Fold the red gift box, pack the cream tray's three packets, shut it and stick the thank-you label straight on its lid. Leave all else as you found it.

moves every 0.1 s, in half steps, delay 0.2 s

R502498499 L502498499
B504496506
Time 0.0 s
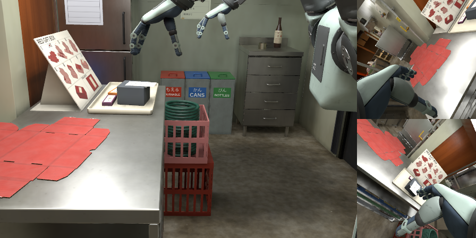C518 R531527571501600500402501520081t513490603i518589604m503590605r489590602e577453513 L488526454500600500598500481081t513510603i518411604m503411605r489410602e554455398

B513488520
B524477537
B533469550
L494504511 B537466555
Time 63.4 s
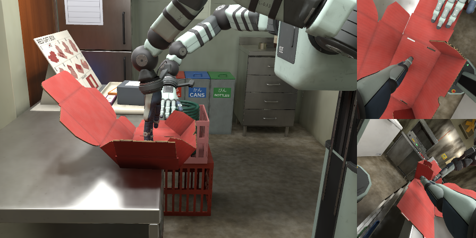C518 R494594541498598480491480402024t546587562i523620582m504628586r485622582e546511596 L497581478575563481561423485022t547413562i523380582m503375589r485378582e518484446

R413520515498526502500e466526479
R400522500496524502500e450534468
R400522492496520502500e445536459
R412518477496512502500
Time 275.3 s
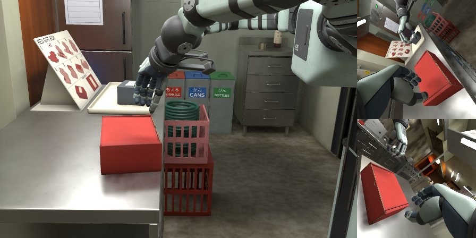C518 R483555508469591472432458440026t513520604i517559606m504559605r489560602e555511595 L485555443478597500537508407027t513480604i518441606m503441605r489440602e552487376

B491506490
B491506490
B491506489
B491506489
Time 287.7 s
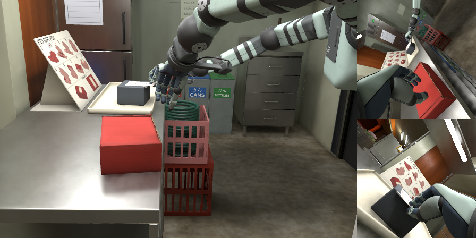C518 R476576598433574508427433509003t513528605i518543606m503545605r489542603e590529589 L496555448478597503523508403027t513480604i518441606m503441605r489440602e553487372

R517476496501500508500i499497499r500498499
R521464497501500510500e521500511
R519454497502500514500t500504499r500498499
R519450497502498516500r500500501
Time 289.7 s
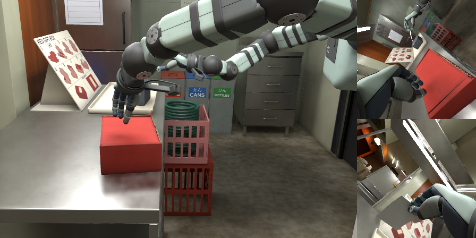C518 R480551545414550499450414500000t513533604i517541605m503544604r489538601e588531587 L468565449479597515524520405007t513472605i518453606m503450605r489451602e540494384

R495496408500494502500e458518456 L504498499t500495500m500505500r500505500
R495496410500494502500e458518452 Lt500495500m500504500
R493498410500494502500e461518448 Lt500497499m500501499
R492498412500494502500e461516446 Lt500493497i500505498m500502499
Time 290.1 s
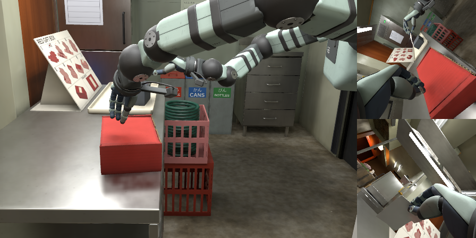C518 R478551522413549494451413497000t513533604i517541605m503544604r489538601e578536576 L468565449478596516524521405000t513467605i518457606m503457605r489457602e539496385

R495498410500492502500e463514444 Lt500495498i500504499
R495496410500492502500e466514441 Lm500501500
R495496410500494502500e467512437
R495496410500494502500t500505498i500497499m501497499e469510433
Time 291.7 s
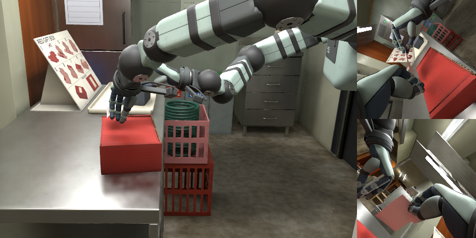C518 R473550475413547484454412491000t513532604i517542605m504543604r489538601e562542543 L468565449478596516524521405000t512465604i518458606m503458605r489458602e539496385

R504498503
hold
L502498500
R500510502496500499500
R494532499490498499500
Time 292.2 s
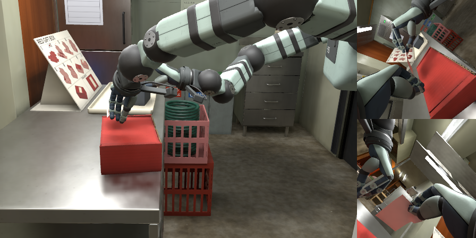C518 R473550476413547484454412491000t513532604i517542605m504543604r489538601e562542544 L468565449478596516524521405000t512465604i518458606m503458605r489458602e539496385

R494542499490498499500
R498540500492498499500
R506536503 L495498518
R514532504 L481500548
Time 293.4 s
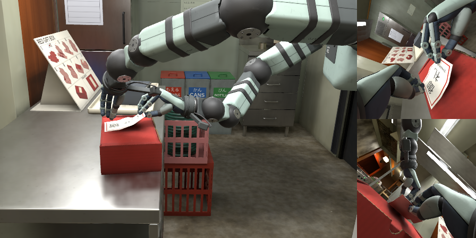C518 R477570476414547480453412497000t513532604i517542605m504543604r489538601e568552539 L458571471478596516525521405000t512466605i518459605m503458605r489458602e530502406

R504498503 L506520501
hold
Lt501494498i500502499m500501499
hold
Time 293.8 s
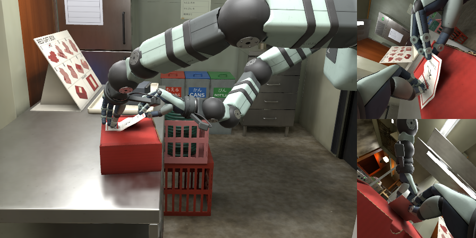C518 R477570476414547480453412497000t513532604i517542605m504543604r489538601e568552539 L458576471477596516525522406000t511466604i518460605m503458605r489458602e529505407

Li500501499
Lm500501500
hold
R501498504 Lt501495498
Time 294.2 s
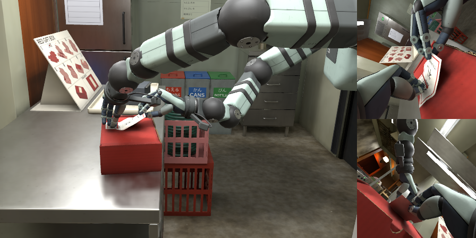C518 R477570476414547480453412497000t513532604i517542605m504543604r489538601e568552539 L458576471477596516525522405000t511465603i518460605m503458604r489458602e529506407

hold
Li500500499
hold
Lt501496498
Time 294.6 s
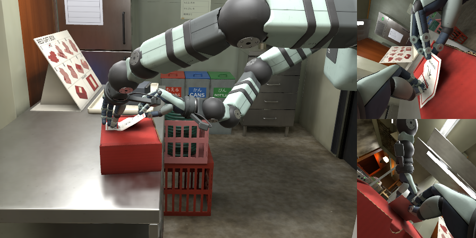C518 R477570476414547480453412497000t513532604i517542605m504543604r489538601e568552539 L458576471477596516525522405000t511465603i518460605m503458605r489458602e529506407

Rt500504499m500499500 Li501500499
Rt500501500i500499500
Rt500499500i500501500m500501500
Rr500501500
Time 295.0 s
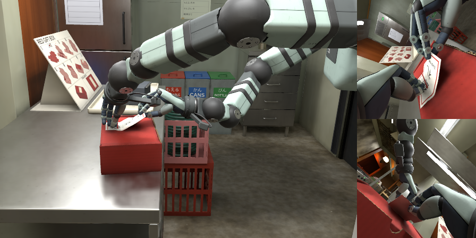C518 R477570476414547480453412497000t513532604i517541605m504543605r489538601e568552539 L458576471477596516525522405000t511465603i518460605m503458605r489458602e529506407

Rt500499500m500502500r500502500 Li500499500
Rt500499500i500503501m500502500
Rt499497500i500506501m500504500r500504500
Rt499494500i500510501m500507500r500507500
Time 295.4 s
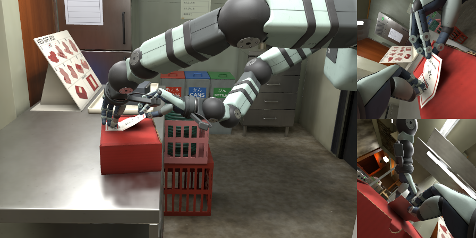C518 R477570476414547480453412497000t514530604i517540605m504544605r489540601e568552540 L458576471477596516525521405000t511465602i519460605m503458605r489458602e529506407

Rt499493500i500512501r500507500
Rt499493500r500510501
Rt499495500i500505499m500502501
Ri500501499
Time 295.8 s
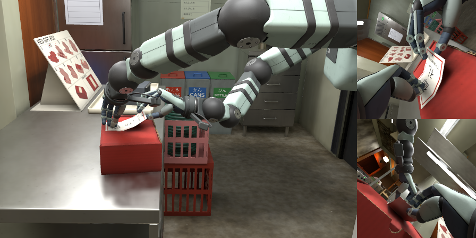C518 R477570476414547480453412497013t513524604i517550606m504551604r489546601e568552540 L458576471477596516525521405000t511465602i519460605m503458605r489458602e529506407

Rt499498500
hold
Rt498500500
Rt498501500
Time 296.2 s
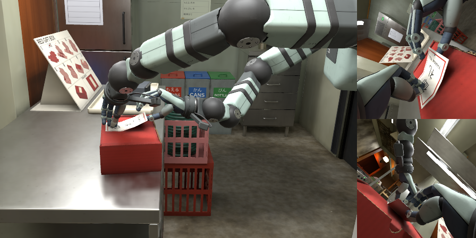C518 R477570476414547480453412497019t513520604i517553605m504552605r489552602e568552540 L458576471477596516525521405000t511465602i519460605m503458605r489458602e529506407

Rt498499500i500502500m499502500r500502500
R512502504t499499500
R521504507t499499500r500502500
R527506508m500501500 Lt500497499
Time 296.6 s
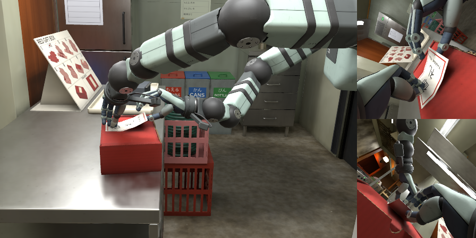C518 R477570476414547480453412497020t512520604i517553605m503553605r489553602e568552540 L458576471477596516525521405000t511465602i519460605m503458605r489458602e529506407

R531506506t500499500i500503500m500503500r500503500 Lt500497499
R531504506500498498500t501495500i500506500m500507500r500506500 Lt501496499i500501499
R531500512503496496500t501492500i500509500m500510500r500509500 Li499501499
R538488530507486491500t501490500i500511500m500511500r500510500e510478572
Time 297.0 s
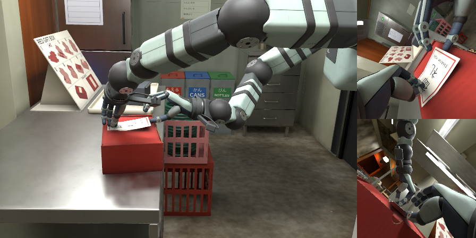C518 R483571478414547480453412497024t512519604i517556605m503555605r489556602e569553542 L458576471477596516524521405000t511464602i519460605m503458605r489458602e529506407

R546476545510476485500t500493500r500508500e515452611 L504502501t502495499i499501499
R549466553510470483500t500497500e519432620 L508488501t502495500
R551466552512470484500 L516474502i500502499
R552466550512470484500t500501500 L534476505e508484475
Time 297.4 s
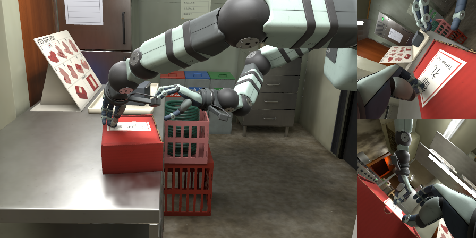C518 R491568484421555472447416485044t513510605i517567605m503567605r489567602e571548557 L458576471478596516525521405000t511464603i518460605m503458605r489458602e529506407

R550468546512472484500 L548490505i499502499
R533480527508482489500t500501500 L542504506t503494498
R513492510 L526512504
R502500502500498498500 L512520502
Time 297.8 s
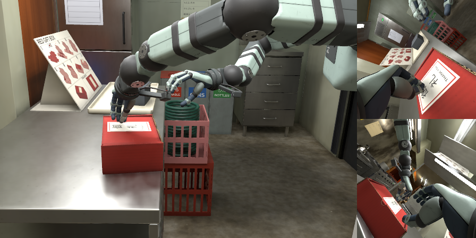C518 R502562494434566463443425467045t512510605i517568605m503567605r489568602e578531579 L465573472478596516525521405000t511464604i518460605m503458605r489458602e531502402

R498500500 L504516501t502496500i500501500
L506492501t502497499i501500500
L512470502
L529474506t502498499
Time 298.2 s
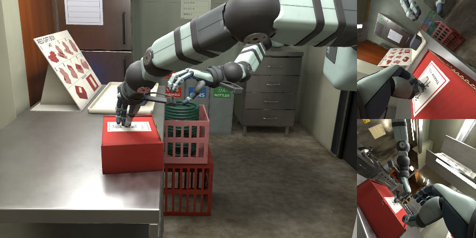C518 R502562494436567462442426466044t513511605i517568605m503567605r489568602e579528581 L467576472478596516525521405000t510464604i518459605m503458605r489458602e531503401

L548492507
L544508506
L530514504t501497499
L516520502
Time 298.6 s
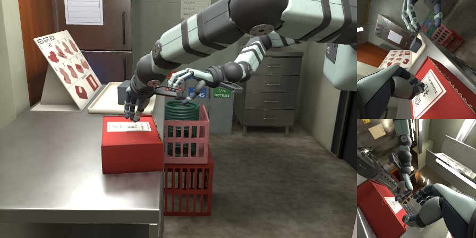C518 R502562495436567462443426466044t513511605i517568605m503567605r489568602e579529581 L474573474478596516525521405000t511465604i518460605m503458605r489458602e533499397

L508516501
L504488501
L504458499t501498499i500499500m500501500
L508444483498496498500t501506501i501492502m500494501r500493501e513472480
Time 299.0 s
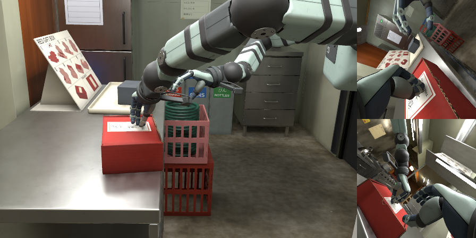C518 R502562495436567462442426466044t513511605i517568605m503567605r489568602e579529581 L477576474478596516525521405000t511465604i518460605m503458605r489458602e533501396

R504498501 L518446462499492494500t501520502i501478503m500484502r499481501e521474463
L526454433499486492500t501529500i501469501m500474501r499473500e534476442
L532462414497482490500i501472499m500476499r501480499e544480434
L536466404498482488500t500515499i499484498
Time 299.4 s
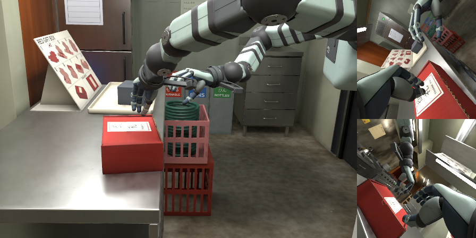C518 R502562495436567462443426466044t513511605i517568605m503567605r489568602e579528581 L479565469480597514529520407013t512475605i519450608m503448607r489447603e536495391

L536466404498482488500i499493498r501493499
L536466404498480488500t500502500
L538466404496480487500
L538466404496480485500t501499500i499500499r500499500
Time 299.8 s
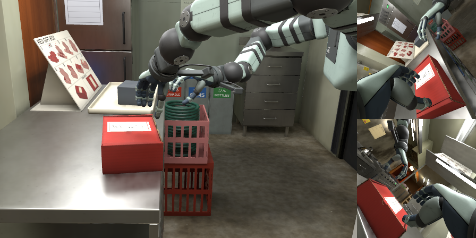C518 R502562494436567462443426466044t513511605i517568605m503567605r489568602e579528581 L487558448487598511544516412053t512494604i519428606m503429605r490430602e548491375

L535468412498480488500
L522480447497488492500
hold
hold
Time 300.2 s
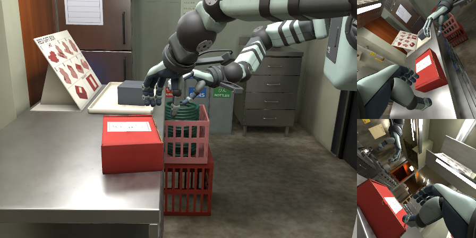C518 R502562494436567462443426466044t513511605i517568605m503567605r489568602e579528581 L494551428494599508558510419053t512494604i518428605m503428605r489428602e562493362

hold
L502498500
hold
R506498499
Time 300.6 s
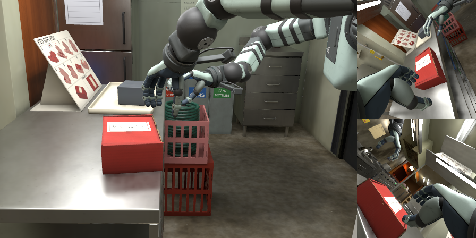C518 R502562495436567462442426466044t513511605i517568605m503567605r489568602e579528581 L494552428495600507558508419053t513493604i518428605m503428605r489428602e563493362

R504498499
hold
hold
hold
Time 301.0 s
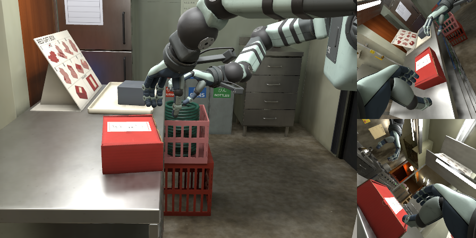C518 R502562494436567462443426466044t513511605i517568605m503567605r489568602e579529581 L494551427495600507558509419053t513493604i518428605m503428605r489428602e563493362

R504498501
hold
hold
hold
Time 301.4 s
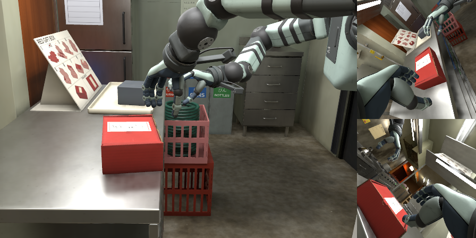C518 R502562494436567462443426466044t513511605i517568605m503567605r489568602e579529581 L494551427495600507558509419053t513493604i518428605m503428605r489428602e563493362

hold
hold
hold
hold
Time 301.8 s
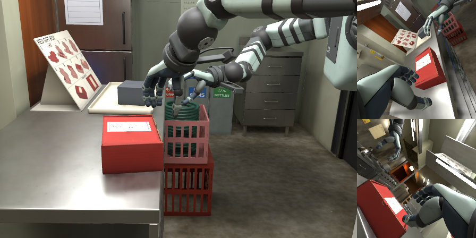C518 R502562494436567462443426466044t513511605i517568605m503567605r489568602e579529581 L494551427495600507558509419053t513493604i518428605m503428605r489428602e563493362

done
